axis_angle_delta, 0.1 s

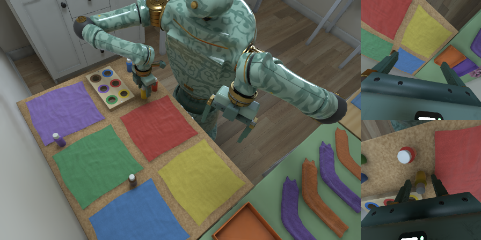R 362 -123 833, 0 0 -100, 27 96 0, 52. L 472 279 1084, 21 2 -98, -8 100 0, 110. Base. Camera 841 314 1636, -48 -23 -85, -58 81 11

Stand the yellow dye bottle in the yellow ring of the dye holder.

right position: 0.0 -0.1 0.0; gripper: 4.8
